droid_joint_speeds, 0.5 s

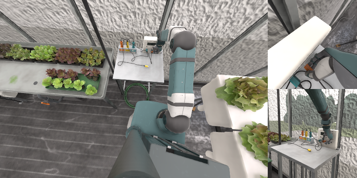R joints -13 57 73 38 92, 705 179 66, 5 63 -78, 28 -76 -59, 13, tips 17 32 125, 23 62 125, 7 58 123. Torso joints 697. Camera -6 187 773, 35 9 -93, 25 -97 0

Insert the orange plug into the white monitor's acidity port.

[0.00, 0.02, -0.03, 0.01, 0.00, 1.00, 0.000, 0.006, -0.003, -0.001, -0.006, -0.001, -0.001, -0.003, -0.001, 0.000]
